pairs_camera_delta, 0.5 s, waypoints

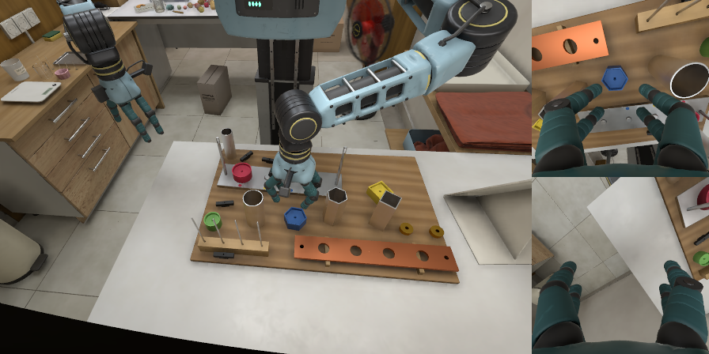R -326 -137 678, 4 64 76, 78 46 -43, 112, tips 19 -66 131, 19 66 131, -19 66 131, -19 -66 131. L 61 40 611, 4 64 77, -95 -20 22, 47, tips 19 32 131, 19 -32 131, -19 -31 131, -19 32 131. Base. Camera 608, -4 -65 -76

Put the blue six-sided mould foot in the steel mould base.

R: position x=+0 y=+0 z=+0 thumb thumb_x=+0 thumb_y=+0 thumb_z=+0 index index_x=+0 index_y=+0 index_z=+0 middle middle_x=+0 middle_y=+0 middle_z=+0 ring ring_x=+0 ring_y=+0 ring_z=+0 | L: position x=+12 y=+49 z=+42 rotation rx=-0.6 ry=-2.1 rz=-3.0 thumb thumb_x=+0 thumb_y=+0 thumb_z=+0 index index_x=+0 index_y=+0 index_z=+0 middle middle_x=+0 middle_y=+0 middle_z=+0 ring ring_x=+0 ring_y=+1 ring_z=+0 | base forward=+0 left=+0 turn_left=+0.0
